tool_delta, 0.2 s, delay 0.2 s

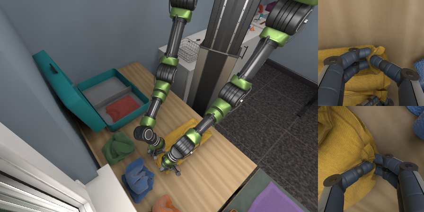R 13 925 407, -3 100 0, -100 -3 -1, 0, tips 0 -5 140, 12 7 143, -12 7 143. L 82 925 320, 2 100 1, -90 2 -44, 0, tips 0 6 140, 12 -8 144, -12 -7 143. Base. Camera 942, 3 77 64, 100 -3 0

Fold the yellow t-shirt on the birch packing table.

R499498500500500500500t500520488i500481491m500482491 L501498500500500500500t500479488i500520490m500518491 B500500500
